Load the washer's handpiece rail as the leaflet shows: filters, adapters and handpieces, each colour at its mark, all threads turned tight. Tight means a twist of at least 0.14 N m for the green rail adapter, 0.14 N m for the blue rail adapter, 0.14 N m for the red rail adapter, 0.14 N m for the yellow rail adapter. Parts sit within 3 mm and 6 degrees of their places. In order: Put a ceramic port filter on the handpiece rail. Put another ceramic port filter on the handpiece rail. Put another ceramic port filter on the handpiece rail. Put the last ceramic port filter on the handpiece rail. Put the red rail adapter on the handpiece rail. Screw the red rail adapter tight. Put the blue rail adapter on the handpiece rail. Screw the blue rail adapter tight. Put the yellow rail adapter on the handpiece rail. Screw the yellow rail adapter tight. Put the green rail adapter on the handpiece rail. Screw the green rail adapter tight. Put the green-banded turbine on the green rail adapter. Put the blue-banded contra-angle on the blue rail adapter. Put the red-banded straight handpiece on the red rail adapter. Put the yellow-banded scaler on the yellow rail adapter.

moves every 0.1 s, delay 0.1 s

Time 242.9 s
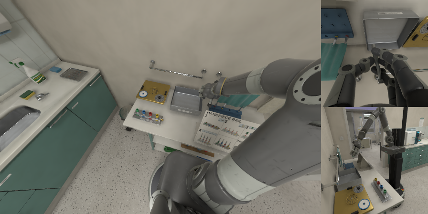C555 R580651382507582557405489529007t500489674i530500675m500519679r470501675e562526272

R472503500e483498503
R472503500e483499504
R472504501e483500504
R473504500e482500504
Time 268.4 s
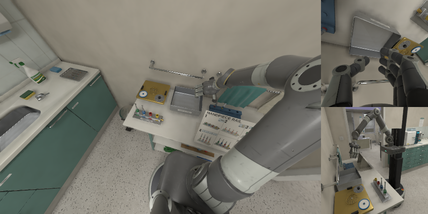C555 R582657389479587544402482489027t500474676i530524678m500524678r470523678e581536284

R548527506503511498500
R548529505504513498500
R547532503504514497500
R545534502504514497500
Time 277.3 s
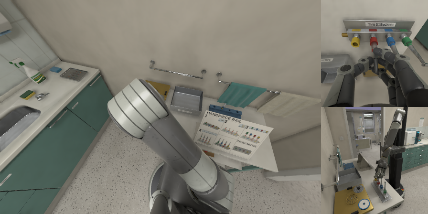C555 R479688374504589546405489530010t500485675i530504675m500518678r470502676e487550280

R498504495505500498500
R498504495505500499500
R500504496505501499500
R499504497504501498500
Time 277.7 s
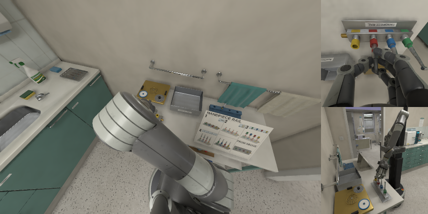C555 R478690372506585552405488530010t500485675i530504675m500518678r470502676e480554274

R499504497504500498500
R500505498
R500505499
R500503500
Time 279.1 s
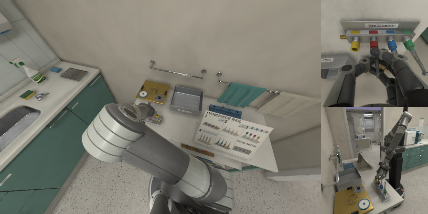C555 R478692372508583555405489529009t500489674i530496672m500521678r470494672e476558272

Re503498503
hold
hold
hold
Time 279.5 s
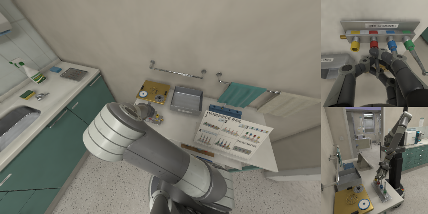C555 R478692372508583555405489529008t500489674i530495672m500521678r470494672e476557272

hold
Re503498502
hold
hold
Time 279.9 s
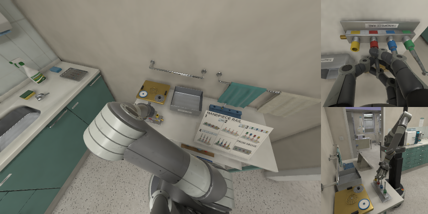C555 R478692372508583555405489529008t500489674i530495672m500521678r470494672e477557273

hold
Re502498503
Rt500517492m500473489r500498500
hold
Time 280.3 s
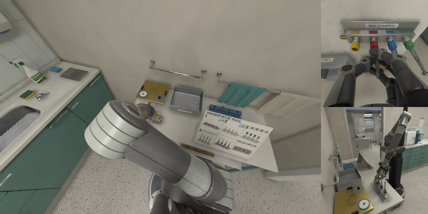C555 R478692372508583555405489529009t500489674i530495672m500521678r470494672e478556273

Re503499503
hold
hold
Rt500518492m500472488e504498503
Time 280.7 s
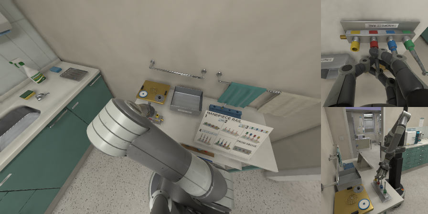C555 R478692372508583555405489529009t500489674i530495672m500521678r470492672e478556274

hold
Re505497505
hold
R500500500e506497506
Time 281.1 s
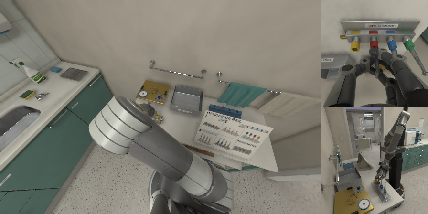C555 R478692372508583555405489529008t500489675i530495672m500521678r470492672e480555276

Re508496508
Re509495509
Re510495509
Re512494511
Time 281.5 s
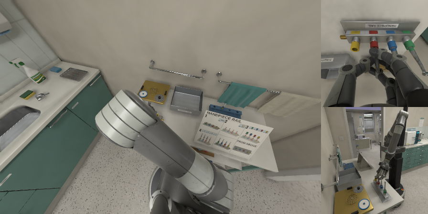C555 R478692372508583555405489529008t500489675i530494672m500521678r470492672e484553279

Re514494513
Re515494514
Re516494515
Re517495515
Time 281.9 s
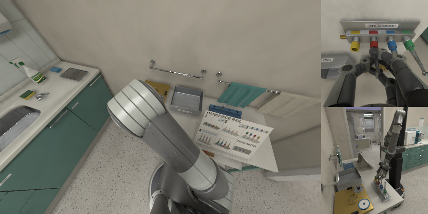C555 R478692372508583555405489530008t500489675i530494672m500521678r470492672e490550285

Ri500499500m500471488r500499500e517496515
Re518496515
Re518497515
Re517498515
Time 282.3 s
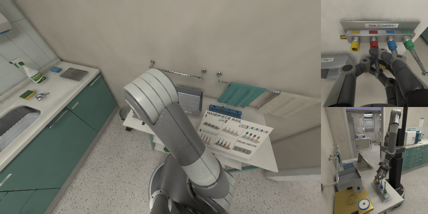C555 R478692372508583555405489529008t500489675i530494672m500521678r470491672e498548292

Rt500516493i500499500m500479492e517498515
R500500500t500507497m500487496
R500501500t500499500i500501500m500500501r500501500
Rt500498500i500503500m500501500r500502500
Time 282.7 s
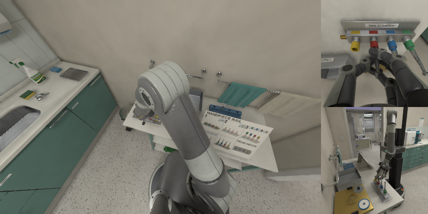C555 R478693372508583555405489529009t500489675i530493672m500521679r470491672e502548296

Rt500497499i500504500m500503499r500504500
Rt500497499i500505500m500504499r500505500
Rt500490500i500518503m500509499r500518503
R499493496t500487501i500520505m500510500r500519504
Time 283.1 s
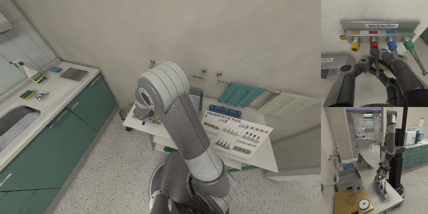C555 R478693372508583555405489529016t500485675i530498672m500525678r470495672e502548296

R496484490i500522505m500505500r500521505
R494473484t500494501m500499500r500517504
R494465480t500498500i500509502m500495500
R505459480499500500500m500493500r500507501
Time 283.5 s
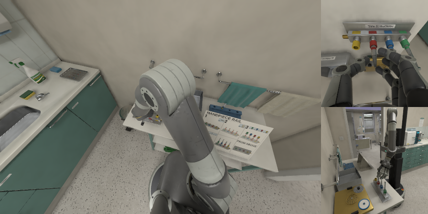C555 R476684366507583555405489529033t500474676i530520677m500531678r470519677e507541288

R520455483499499500500
R534457489499498500500
R543461494498498500500i500501500
R548467499498498500500
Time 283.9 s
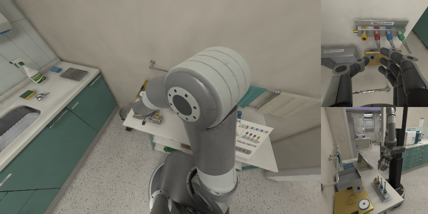C555 R484667360506583555405489527028t500474676i530523678m500525678r470523678e520531278

R552472502498498500500
R553477505498498500500
R552482507498497500500
R548487508498497500500
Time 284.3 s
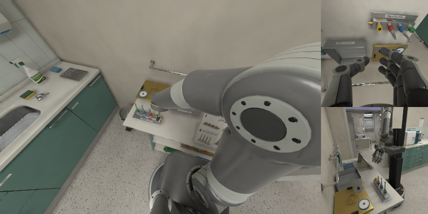C555 R508654361503585553403489523027t500474676i530524678m500524678r470524678e539523263

R542490508
R539492508499498500500
R538494508498498500500
R537496508498498500500
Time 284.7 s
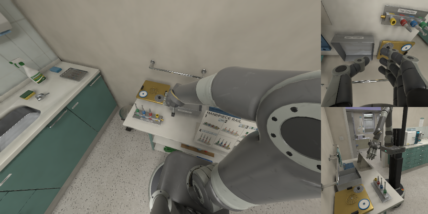C555 R527649365500586551403488520027t500474676i530524678m500524678r470524678e544522259

R535497508499498500500
R535497508499498500500
R536499509499498500500
R538501509499498500500
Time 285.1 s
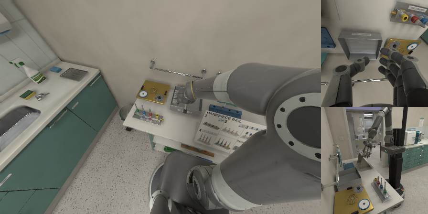C555 R543648368498587549402488518027t500474676i530524678m500524678r470524678e547522261

R540502510499498499500
R545503511499497499500
R550505512499497500500
R554508513499497500500
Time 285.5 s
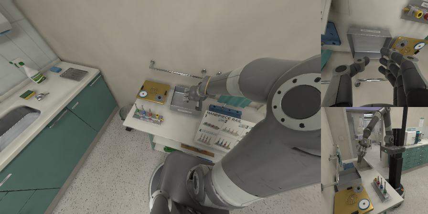C555 R561649373497588547402489514027t500474676i530524678m500524678r470524678e552524268

R555510513499497500500
R555513513499498500500
R555515513499498500500
R552516512499498500500
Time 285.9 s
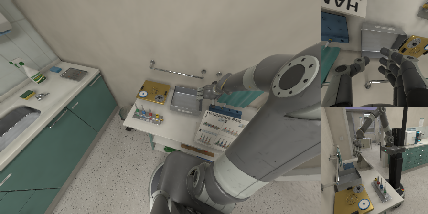C555 R582653378495589546401488511027t500474676i530524678m500524678r470524678e560527276

R550517511
R550519510500500499500
R552521510
R552524509
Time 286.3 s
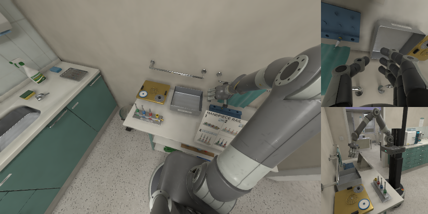C555 R608663384494589544401488509027t500474676i530524678m500524678r470524678e578537289

R551527508
R549530506e541529511
R547532505e546532505
R545533504e543534503
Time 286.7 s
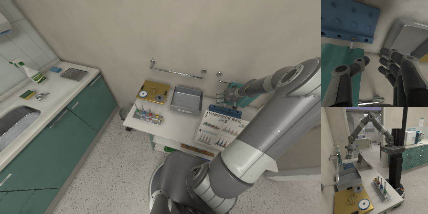C555 R630675387494590544401488509027t500474676i530524678m500524678r470524678e596550294

R541534502e540535502
R532534502e533532501
R525531502e527529501
R515526503e520524500
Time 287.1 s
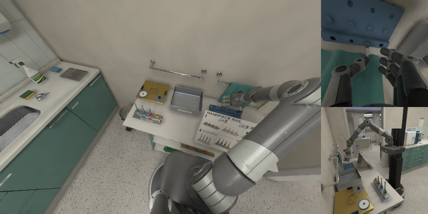C555 R647690388494589544401488509027t500474676i530524678m500524678r470524678e611565296

R506520505
R501511504
hold
R500499501
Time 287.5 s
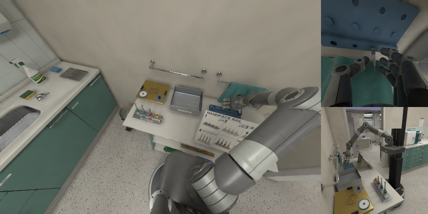C555 R650697389494589544401489509027t500474676i530524678m500524678r470524678e614570297

hold
R500501500t500502500i500498500m500497500r500498500
R500507504500499500500t500503500i500499500m500498500r500499500
R501515508t500501500
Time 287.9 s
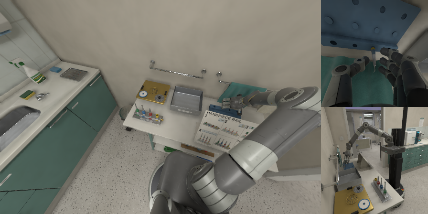C555 R650697390494589545401489509027t500474676i530524678m500524678r470523678e614570297

R501520510t500504499i500498500m500498499r500498500
R501518509501500500500t500501500i500499500m500499500r500499500
R501513506t500504499i500498499m500498499
R501510504t500508498i500496499m500495499r500496499
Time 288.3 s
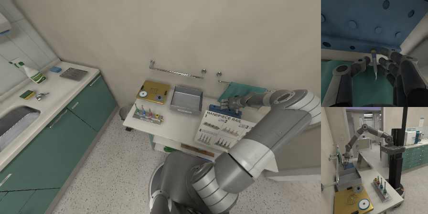C555 R650705394493589545401488508021t500477675i530522678m500522678r470522678e617578300

R500506503t500499500i500500501m500500501r500500501
Rt500497501i500501501m500501501
Rr500502501
hold
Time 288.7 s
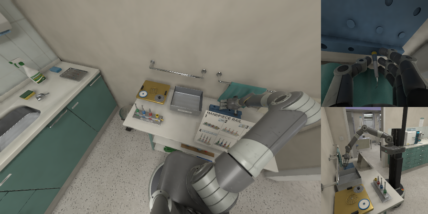C555 R650708395494589545401489508019t500478675i530521678m500521678r470521679e617579301

Rt500501501i500497500m500497500r500496500
Rt500504501i500495500m500495500r500494500
Rt500505500i500495500m500495500r500494499
Rt500506500i500495500m500494500r500494500
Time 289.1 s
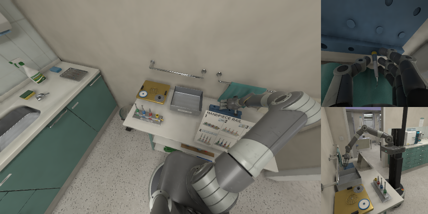C555 R650708395494589545401489508016t500479676i530518678m500518678r470518679e617579301

Rt500506500i500495500m500494500r500494500
Rt500502500i500495500m500499500r500495500
Rt500500499i500495500r500494500
Ri500495500r500495500
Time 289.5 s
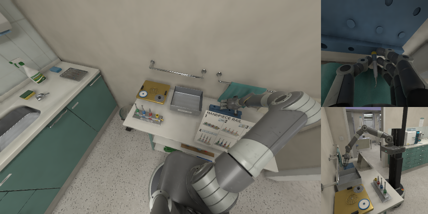C555 R650707395494589545401489508011t500482677i530513678m500516679r470511678e617579301

Ri500495500
Rt500505499i500499499m500496499r500499499
Rt500510497i500498498m500494498r500498498
Rt500513495i500497497m500492497r500496497
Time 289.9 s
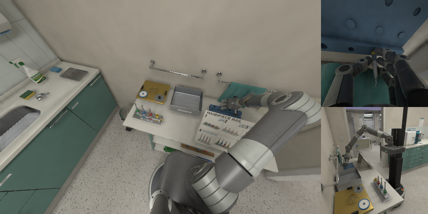C555 R650708395494589545401489508010t500482676i530508678m500516679r470507678e617579301

Rm500491497
Rt500510496i500498499m500490496
Rt500508497m500489496
Rt500509496m500490496
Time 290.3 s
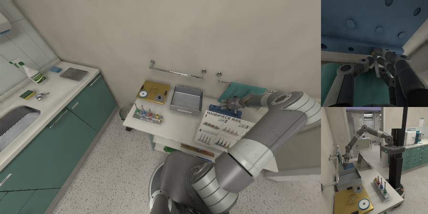C555 R650708395494589545401489508008t500486675i530506675m500517679r470504676e617579301

hold
R500499500
R500491500
R500481499
R497471498
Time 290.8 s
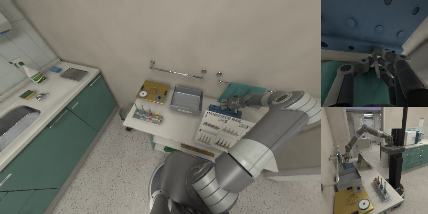C555 R650704395494589545401489508008t500486675i530505675m500518679r470504676e616577300

R491465498499500500500
R480462496
R468461494
R461462494499500500500
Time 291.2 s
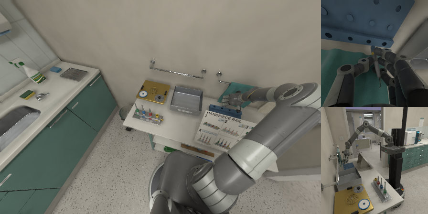C555 R642688393494589545401489509008t500486674i530505675m500518679r470504676e608562296

R457465494498499500500
R455468494497499501500e464466495
R453470494e463469495
R450474495498500501500
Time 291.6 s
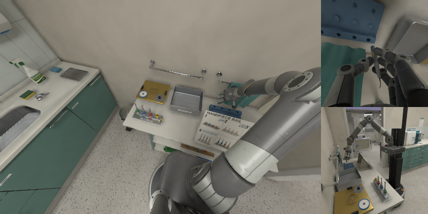C555 R623673390494590543401489508008t500486674i530505675m500518679r470504676e593547293

R448480494
R447486494498500501500
R446491494497499501500
R445495493
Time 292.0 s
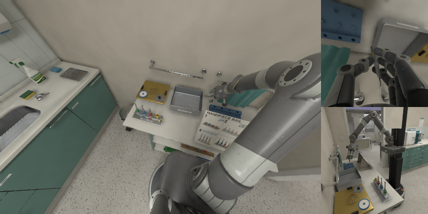C555 R603667388493591541401489509008t500486674i530505675m500518679r470504676e582539290

R445498492498500500500
R446501491498500500500
R446504491498499501500
R446506491497499501500
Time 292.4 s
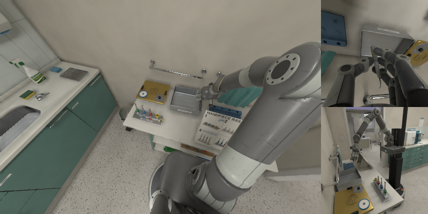C555 R579666384493592539401489509008t500486674i530505675m500518679r470504676e570534289

R446507491
R446508490498500500500
R446508489498500500500
R447509489
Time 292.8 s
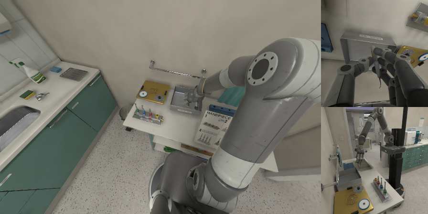C555 R552670379493593535401489509008t500486674i530505675m500518679r470504676e555532289

R447511489498500500500
R447512489
R447512490e465503503
R447512489499499501500e464504502
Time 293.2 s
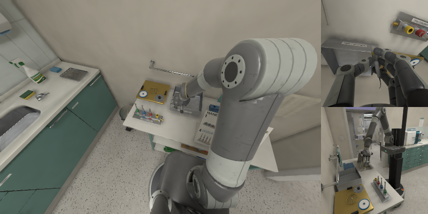C555 R528675374493594534401489509008t500486674i530505675m500518679r470504676e541532291

R447512488e464506502
R450513489499500500500e465507502
R452513490
R458512492
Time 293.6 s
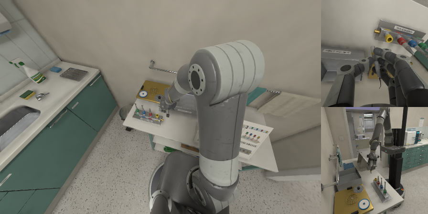C555 R508680370492594532401489509008t500486674i530505675m500518679r470504676e529534291

R465510494
R476510497
R486510501
R493507502
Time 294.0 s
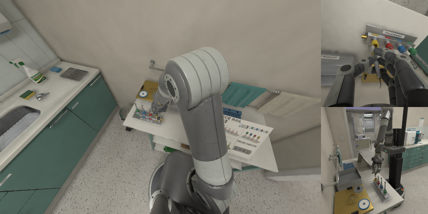C555 R495686368492594532401489509008t500486674i530505675m500518679r470504676e516539293

R498503501
R500500499
hold
hold
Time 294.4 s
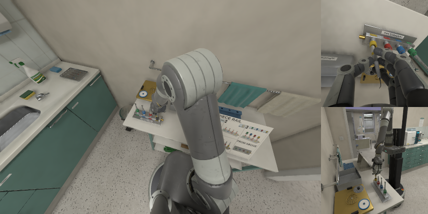C555 R494687368492594532401489509008t500486674i530505675m500518679r470504676e515540293

R500502500500500502500
R500503501500500504500
R502504503501500504500
R502504503501500503500
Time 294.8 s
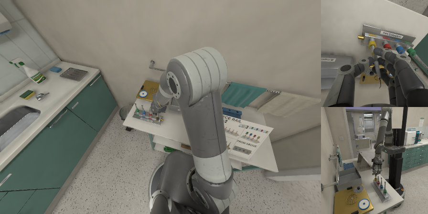C555 R494688369488594533402485509008t500486674i530505675m500518679r470504676e519540296

R501503501501500502500
R500503501
R500503499503501500500
R500504497505501500500
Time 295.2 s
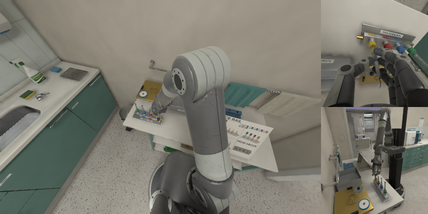C555 R494690369487593535402483509008t500486674i530505675m500518679r470504676e520541298

R499504495505501500500
R500504495505501499500
R500504495505501499500
R499505496505501499500
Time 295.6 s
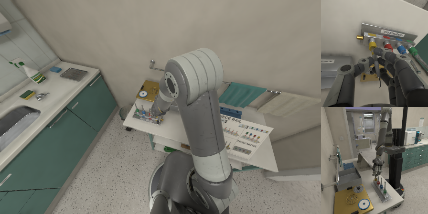C555 R494691368488590542402483509008t500486674i530505675m500518679r470504676e516541296

R500505497504501500500
R500505498502500500500
R501504499
R500503500
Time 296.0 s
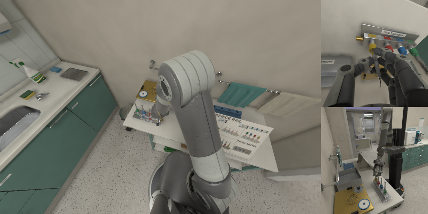C555 R494693367489588545402483509008t500486674i530505675m500518679r470504676e514542296

hold
hold
hold
R500501499t500504498m500495498
Rt500501500m500499500
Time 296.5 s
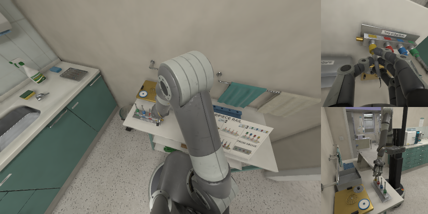C555 R494694367489588545402483509008t500486674i530505675m500518679r470504676e513543297

R500501500t500498500i500502500m500501500r500502500
R499501500t500497500i500503500m500502500r500503500
Rt500496499i500505500m500504499r500505500
R499499499t500491500i500512501m500507499r500514501
